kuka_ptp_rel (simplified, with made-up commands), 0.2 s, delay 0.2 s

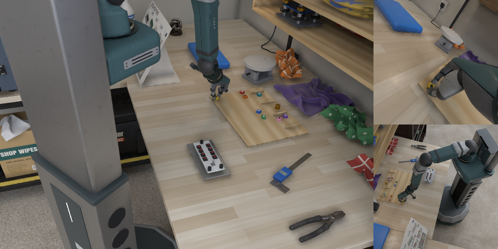R joints 0 86 86 -30 17, 613 25 24, 5 18 -98, 97 -24 0, 5, tips 15 30 124, 16 57 125, 6 44 73. Torso joints 860. Base. Camera -430 -616 761, 64 49 -59, 62 -79 2

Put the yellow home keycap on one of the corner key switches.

PTP_REL {A1 -0.44, A2 -0.10, A3 -0.41, A4 0.72, A5 -7.61}
GRIP(0.0)
